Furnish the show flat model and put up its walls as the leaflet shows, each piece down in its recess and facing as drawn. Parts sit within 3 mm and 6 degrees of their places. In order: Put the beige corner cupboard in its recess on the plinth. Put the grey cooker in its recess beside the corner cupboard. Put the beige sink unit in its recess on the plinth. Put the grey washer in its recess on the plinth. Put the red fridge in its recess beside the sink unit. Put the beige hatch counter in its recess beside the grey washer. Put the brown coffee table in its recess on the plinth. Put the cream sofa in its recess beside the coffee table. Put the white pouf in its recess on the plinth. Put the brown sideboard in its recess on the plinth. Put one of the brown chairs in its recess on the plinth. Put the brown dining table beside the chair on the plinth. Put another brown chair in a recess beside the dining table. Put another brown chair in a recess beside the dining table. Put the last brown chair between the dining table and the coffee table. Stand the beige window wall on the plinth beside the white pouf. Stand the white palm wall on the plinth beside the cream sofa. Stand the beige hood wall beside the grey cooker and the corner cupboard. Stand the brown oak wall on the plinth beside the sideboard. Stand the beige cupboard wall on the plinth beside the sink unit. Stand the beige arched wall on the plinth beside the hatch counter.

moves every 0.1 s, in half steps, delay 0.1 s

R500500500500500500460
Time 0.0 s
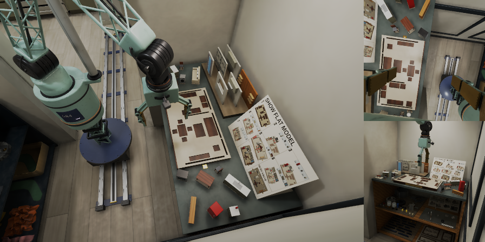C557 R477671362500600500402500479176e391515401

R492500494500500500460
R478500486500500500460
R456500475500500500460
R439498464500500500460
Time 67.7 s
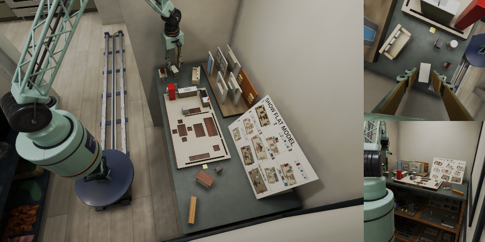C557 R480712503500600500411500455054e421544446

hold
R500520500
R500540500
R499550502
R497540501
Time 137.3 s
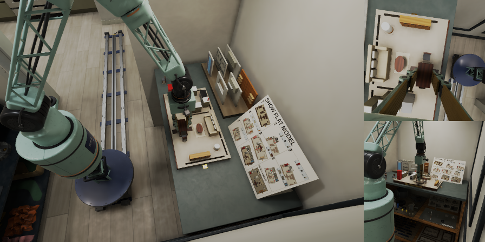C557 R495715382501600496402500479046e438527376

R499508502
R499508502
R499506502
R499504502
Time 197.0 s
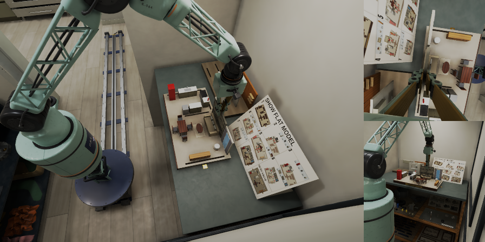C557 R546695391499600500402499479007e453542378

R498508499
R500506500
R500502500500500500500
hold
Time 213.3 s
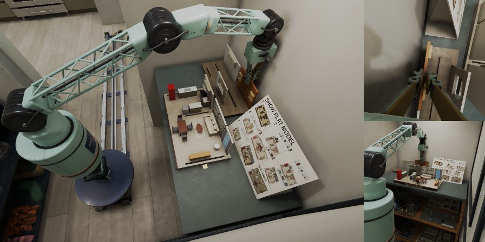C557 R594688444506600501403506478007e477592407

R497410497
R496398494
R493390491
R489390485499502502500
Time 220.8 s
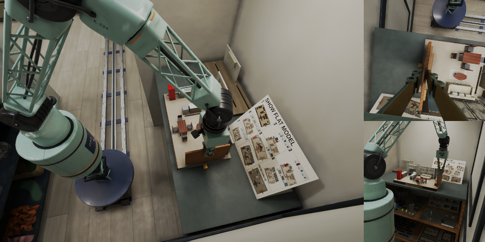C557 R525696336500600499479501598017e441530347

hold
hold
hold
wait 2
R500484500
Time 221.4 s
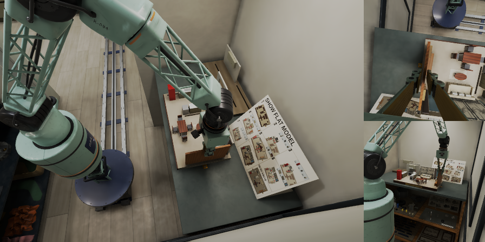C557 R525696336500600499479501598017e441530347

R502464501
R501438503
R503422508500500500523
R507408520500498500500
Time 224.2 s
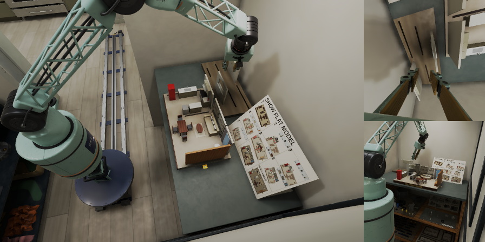C557 R567678462504588546400501505040e460554395

R537512613522464498500
R537512609520470500500
R535510608518476499500
R534510601513482499500
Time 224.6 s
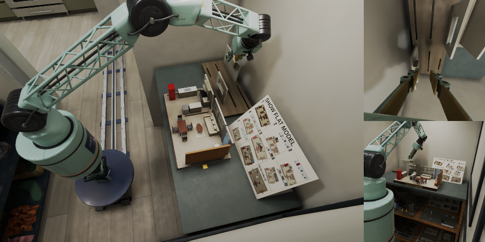C557 R574679485492584554401501483040e472578404

R530512590512488498500
R523514575
R516514556
R511512537
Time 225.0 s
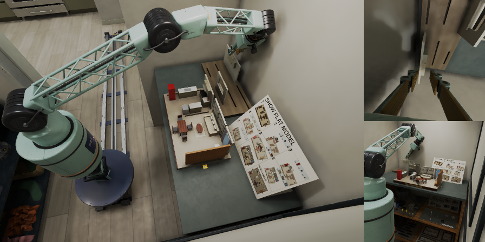C557 R578681499488582555403501477040e477595412

R507512525
R503512514504500500500
R501508507
R501504503
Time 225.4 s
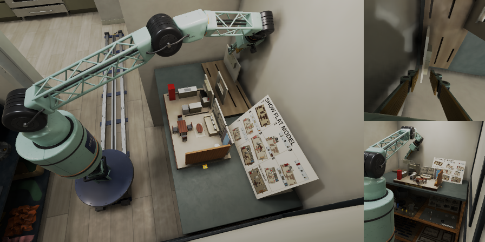C557 R579684504488581557403502477040e479602414

hold
hold
hold
hold
R500522500
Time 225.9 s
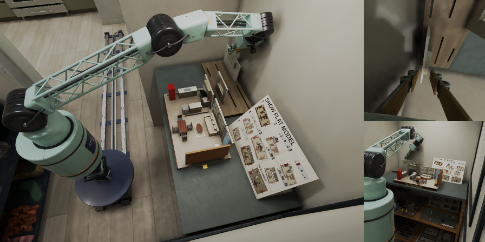C557 R579684504489581558403502478040e478601414

R499544502
R498554504
R498546504
R499530502
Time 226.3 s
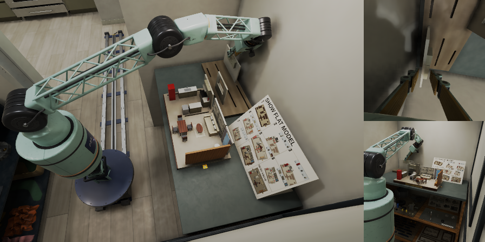C557 R579692504488581558403502477040e479604415

R502518501
R500506500
hold
hold
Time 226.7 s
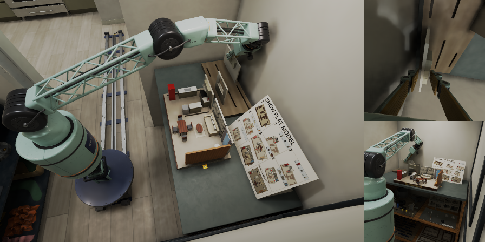C557 R579695504488581558403502478040e480605415

R500500500500500500474
hold
hold
hold
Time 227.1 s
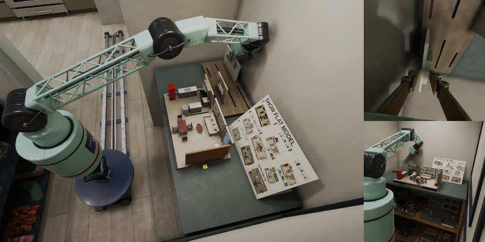C557 R579695504489581558403502478025e479605415

hold
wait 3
R500488500
R500476500
R498464499
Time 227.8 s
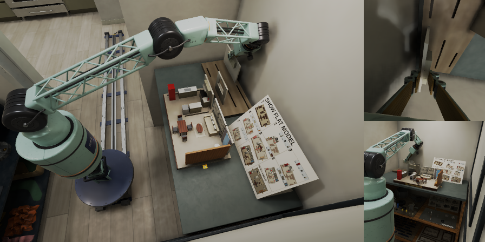C557 R579694504489581558403502478023e479604415

R496462498
R482464490
R463462480500496500500
R437464469500484500500
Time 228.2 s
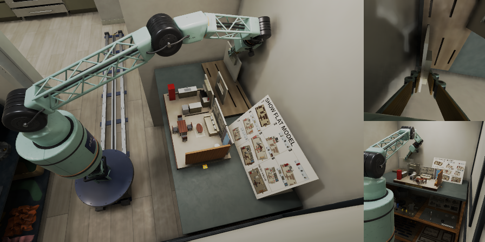C557 R576687503489581558403502477023e476594413

R419472460497470501500
R411482459497454503500
R411486459496444505500
R411490459498438506500
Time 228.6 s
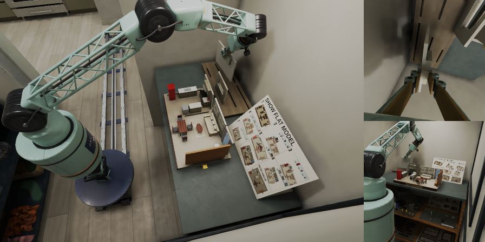C557 R560682495478581555410505457023e472582410

R409490458498438506500
R409490458498438506500
R412490457497438507500
R413492455495438507500
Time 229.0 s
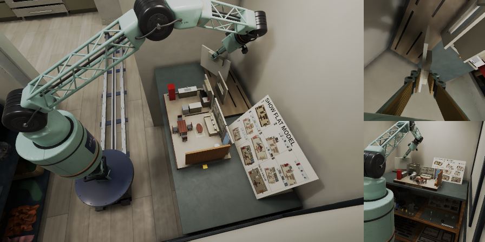C557 R542680487458581541435504424023e471582413

R413492453496440505500
R414490451496440505500
R418488448496438505500
R420488447496438505500
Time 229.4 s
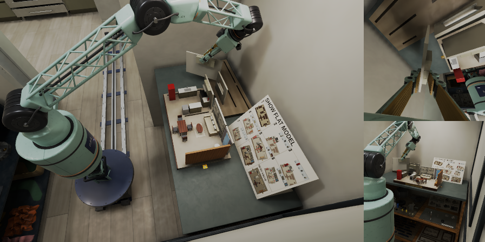C557 R525678477444580520470503405023e466577417

R420486443495440502500
R422490437495444502500
R426496432495450502500
R443516435495466502500
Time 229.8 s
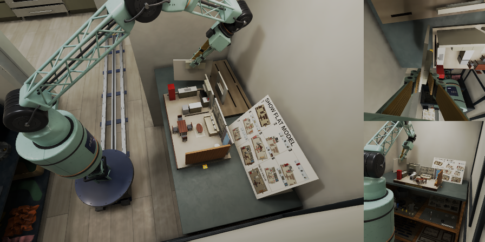C557 R508676465440580497509502400023e458565420

R458534444495482502500
R478542458
R492540473
R499530487
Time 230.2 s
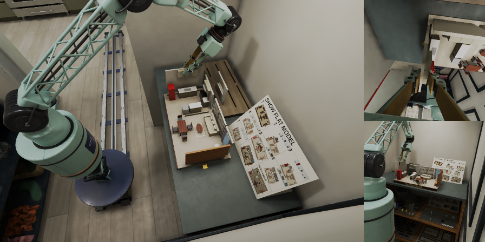C557 R500683455440579488520501402023e457562419

R502522494
R502514496
R501508498
R501502498501500498500
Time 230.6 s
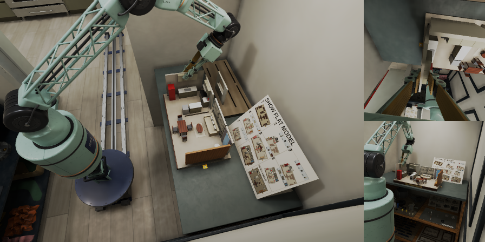C557 R501688453440579488520500402023e458564419

hold
hold
R500500500
hold
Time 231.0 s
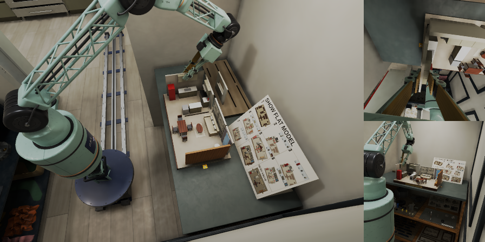C557 R501688453441580488520500402023e457563419

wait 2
R500500500
R500502500502500501500
R498506499
R500508500
R500506500
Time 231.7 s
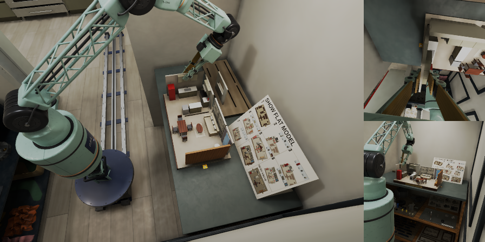C557 R500689453440579489520501402023e458564419

R504504502
R504502502
R506502500
R504502500
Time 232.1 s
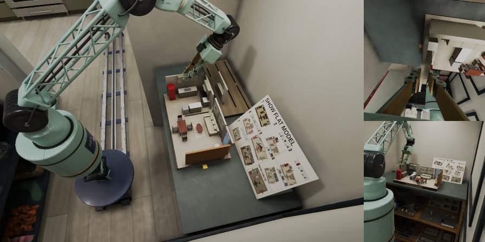C557 R501690453441580489520501402023e458565419

R502506501
R500508500
R497512501501500498500
R496516500
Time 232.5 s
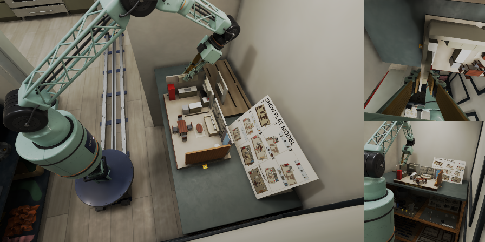C557 R501690453440579489520501402024e458565419

R492514499497500497500
R496510500
R497508501497500497500
R499510502496500498500
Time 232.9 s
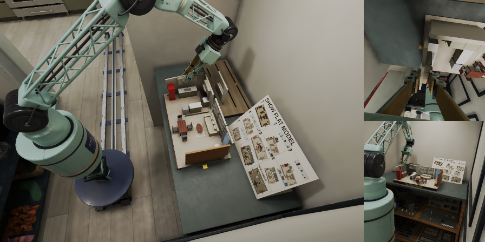C557 R500692453442581488520500402024e457564420

R500514500
R502500501500500500500
hold
hold
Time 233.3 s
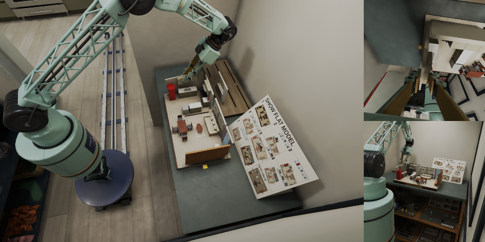C557 R500693454442581487521499402024e457564420

R498498499
hold
hold
R500488500498502499500
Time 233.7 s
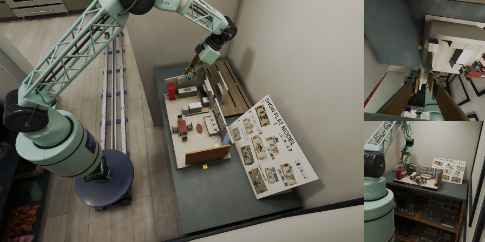C557 R500693454443581487521499402023e457564420

R500478500
R500476500
R500484500
R500494500499500502500
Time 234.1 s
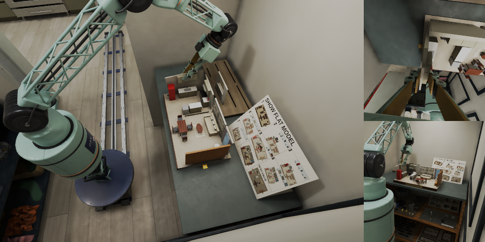C557 R500689454443581487520499402023e456562420

hold
hold
hold
hold
hold
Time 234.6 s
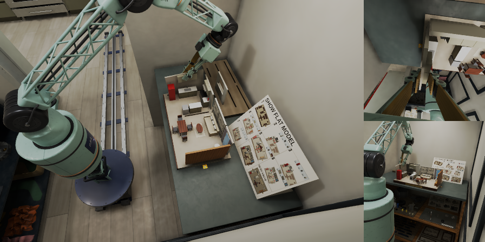C557 R500689454443581487520499402023e456562420

R500498500
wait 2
R503498499498500504500
R505496498498500510500
R505498498499500513500
R503504499
